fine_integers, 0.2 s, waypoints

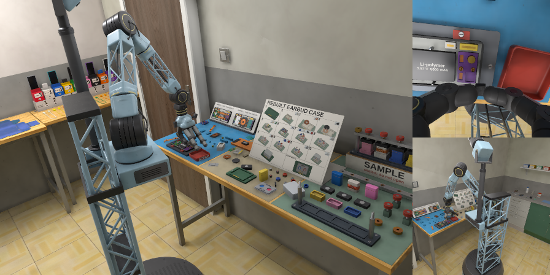R 414 327 59, 1 -7 -100, 29 -95 7, 6, tips 0 -17 158, 30 116 164, 0 13 160, -30 116 164. Camera -138 -1312 851, 34 85 -41, 90 -42 -12
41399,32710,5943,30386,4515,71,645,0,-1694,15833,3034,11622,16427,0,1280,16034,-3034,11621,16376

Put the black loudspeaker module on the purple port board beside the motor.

41074,33979,4221,30564,3721,112,0,0,-1546,15736,3034,11987,16112,0,1067,15908,-3034,11590,16399
